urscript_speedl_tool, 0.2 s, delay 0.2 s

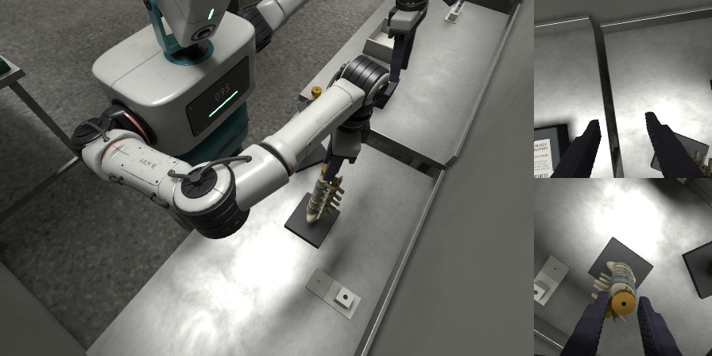R 162 558 363, 0 100 0, 13 0 99, 37. L 381 507 657, 20 97 -14, -58 0 -82, 56. Base. Camera 873, 2 86 51, 100 -2 0

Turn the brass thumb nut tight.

speedl(in_tool([0.000, 0.000, 0.000, 0.00, 0.00, -0.02]), a=5) # right
rq_move(254) # right
speedl(in_tool([0.000, 0.000, 0.000, 0.00, 0.00, 0.00]), a=5) # left
rq_move(143) # left
set_base([0.000, 0.000, 0.00])
